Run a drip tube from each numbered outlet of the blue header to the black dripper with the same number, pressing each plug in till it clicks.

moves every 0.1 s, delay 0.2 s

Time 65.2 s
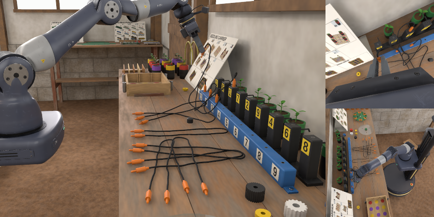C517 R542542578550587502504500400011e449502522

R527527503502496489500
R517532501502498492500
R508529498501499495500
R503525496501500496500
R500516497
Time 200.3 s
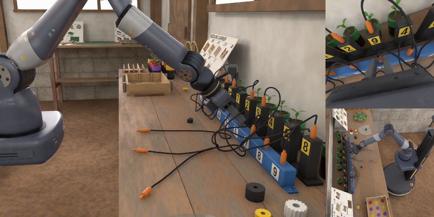C517 R559581473570571510514500401021e455483468

hold
hold
hold
R499498500
R499496500
R499493500
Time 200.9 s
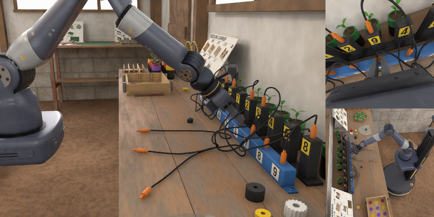C517 R559581473570571510514500401011e455483469

R499488500
R500484500
R500485500
R499494500
R499497499
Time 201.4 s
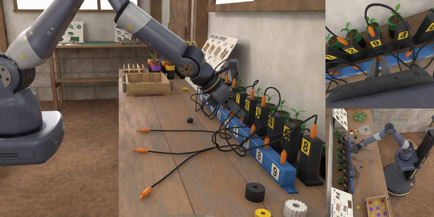C517 R559577473570571510514500401011e454481469

hold
hold
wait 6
R499502500
R499506500
R499506500
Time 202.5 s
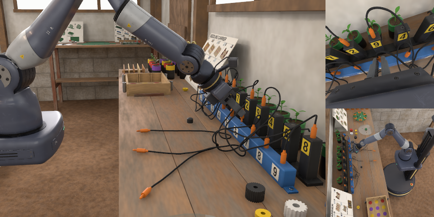C517 R559576473570571510514500401011e453480468

R499505500
R498506500
R498508499
R498511500
R498513500
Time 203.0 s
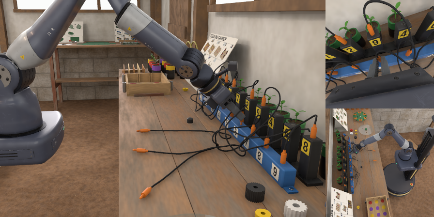C517 R559579473570571510514500401011e454482469

R497515500
R497517500
R498507500
R499498500
R499497500
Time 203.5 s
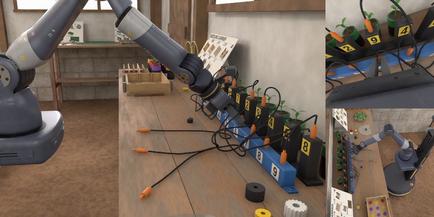C517 R559582473572569509514499401011e456484469

hold
hold
hold
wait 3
R499499500
hold
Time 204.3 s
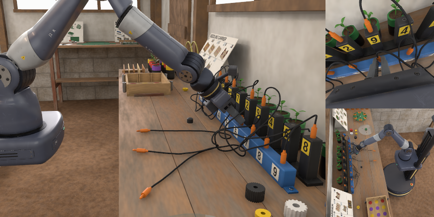C517 R559582473570571510514500401011e455483468

hold
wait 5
R499499500500500500510
hold
hold
hold
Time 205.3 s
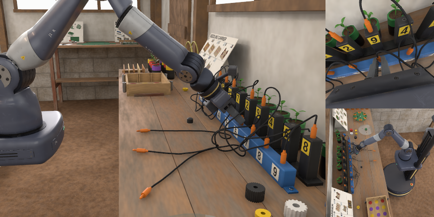C517 R559582473570571510514500401011e456483468

R497497499
R489488498
R480479497
R473476495500501504500
R470478493499501510500
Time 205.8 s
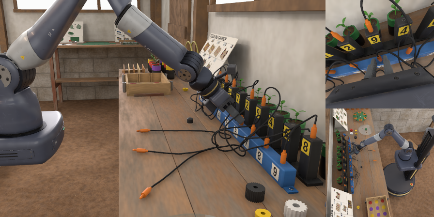C517 R557580473570571510514500401021e454481468

R472485491498502514500
R474490490498503517500
R476493489498504518500
R476492489498504519500
R476492489498503519500
